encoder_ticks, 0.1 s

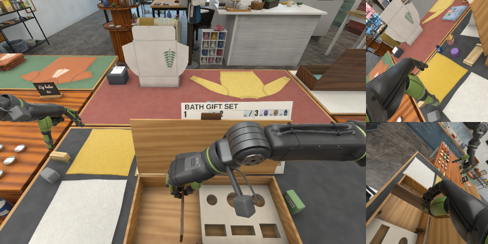R joints 84 41 -88 133 79 -51 6, 301 1 213, 4 6 -100, 4 100 6, 1, tips 15 39 125, 24 55 126, 6 56 125, -10 42 56, -22 42 51. L joints 95 81 -93 104 93 -56 1, 476 378 242, -3 -3 -100, -93 37 2, 93, tips 15 7 124, 24 -101 126, 6 -101 126, -10 -40 66, -22 -40 59. Torso joints 466. Base. Head 0 43. Camera 106 2 640, 73 0 -68, 0 -100 0
3002,2510,1042,3560,2946,1468,2113,1,15,39,125,24,55,126,6,56,125,-10,42,56,-22,42,51,3130,2969,993,3226,3104,1412,2060,93,15,7,124,24,-101,126,6,-101,126,-10,-40,66,-22,-40,59,466,0,0,2048,2048,2537

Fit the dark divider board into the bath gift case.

2978,2568,1020,3540,3002,1467,1995,0,17,52,121,23,49,123,6,50,123,-10,43,56,-21,42,51,3123,2972,995,3222,3112,1430,2010,93,15,8,125,24,-101,126,6,-100,126,-10,-40,66,-22,-40,59,466,0,0,2048,2048,2536
